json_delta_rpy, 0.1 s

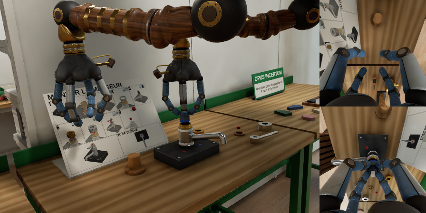R 494 56 173, 0 0 -100, 66 -75 0, 29, tips 0 -24 178, 25 0 178, 0 25 178, -24 0 179. L 589 387 219, 0 0 -100, -77 -64 0, 65, tips 0 43 179, 43 0 178, 0 -42 179, -43 0 179. Base. Camera -145 758 427, 71 -66 -24, -69 -72 -7

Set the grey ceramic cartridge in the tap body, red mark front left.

{"right": {"position": {"x": 0.2, "y": 0.4, "z": -2.6}, "grip": 0.07}}
